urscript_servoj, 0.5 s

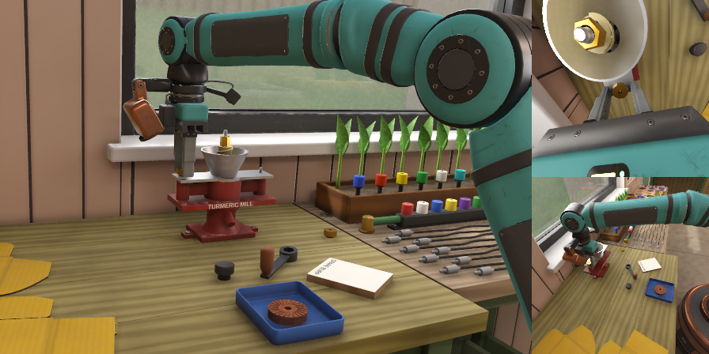R joints -23 25 69 0 86 -73, 842 327 135, 0 0 -100, -100 -10 0, 35. Camera -184 552 372, 91 -34 -23, -34 -94 7
servoj([-0.3966, 0.4378, 1.2074, -0.0015, 1.4938, -1.2728])
rq_move(174)

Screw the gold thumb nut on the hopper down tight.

servoj([-0.3955, 0.4382, 1.2069, 0.0034, 1.4950, -2.4782])
